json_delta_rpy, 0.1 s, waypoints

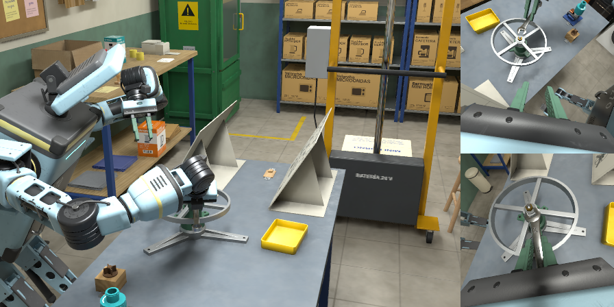R 571 -139 147, -14 62 -77, 98 22 0, 17. L 360 112 269, 25 -52 -82, -90 -43 0, 34. Base. Camera 816 -1514 847, -10 93 -36, 99 10 0

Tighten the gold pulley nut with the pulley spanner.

{"right": {"position": {"x": -2.7, "y": 20.2, "z": 6.3}, "rotation": {"roll": -5.6, "pitch": 7.5, "yaw": -0.3}, "grip": 0.06}, "left": {"position": {"x": 0.8, "y": -0.4, "z": -0.3}, "rotation": {"roll": 0.1, "pitch": 0.1, "yaw": -0.2}}, "base": {"forward": -0.4, "left": -0.4, "turn_left": 0.0}}
